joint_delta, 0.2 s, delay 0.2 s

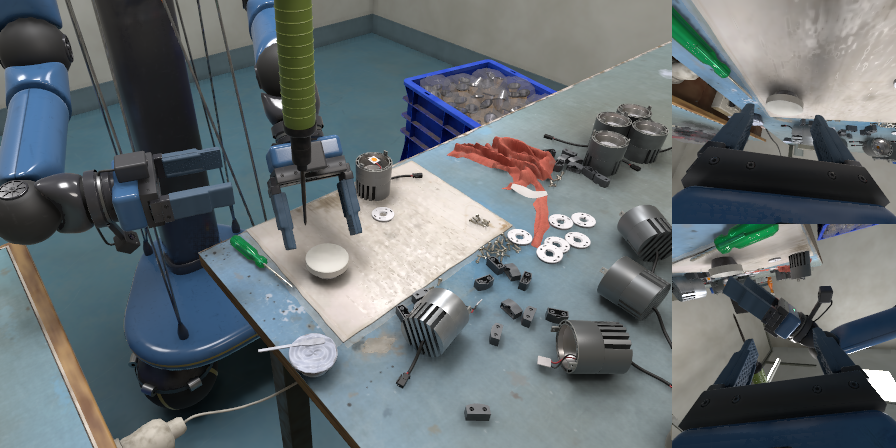R joints 20 15 67 90 -92 -98, 564 -155 126, 31 95 0, -95 31 0, 78. L joints -28 24 71 -8 -53 13, 663 -64 50, 64 -21 -74, 30 95 0, 80. Torso joints 745. Camera 1094 -367 490, -62 47 -63, 61 79 -1

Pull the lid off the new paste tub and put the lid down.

L502532417496551506500
